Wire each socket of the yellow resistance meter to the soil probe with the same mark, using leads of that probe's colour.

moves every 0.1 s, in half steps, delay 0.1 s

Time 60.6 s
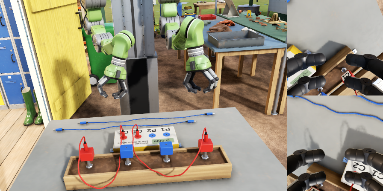C526 R451619489466592483586538533026t518479631i518521630m482521630r482478631e441577569 L553609469519597482575474439026t518521631i518479630m482479630r482522630e535574552

R424488522524474519500 L497498550519518478500
R423490521523476517500 L497502550519518478500
R424494520523476517500 L498504547520518480500
R425498517523476520500 L497510545520518480500
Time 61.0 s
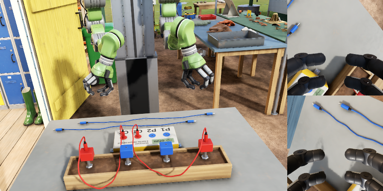C526 R435617493457590491573540556026t518479631i518521630m482521630r482478631e438577570 L553610479532594492561473426026t518521631i518479630m482479630r482522630e532576557

R425502514523476520500 L497514542517516480500
R425506514523476517500 L496518541517516480500
R427508513523476517500 L496520541519516478500
R430512513522476519500 L496522538519518478500
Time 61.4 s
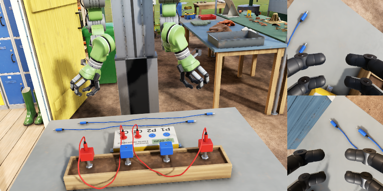C526 R418618496446584498556537574026t518479631i518521630m482521630r482478631e436580572 L552613488546589499547475416026t518521631i518479630m482479630r482522630e529579563

R431516512522476519500 L495528536517518480500
R434522510524474519500 L495532534517516480500
R438524507524474519500 L495536534519516478500
R442530506522474519500 L496540531519518478500
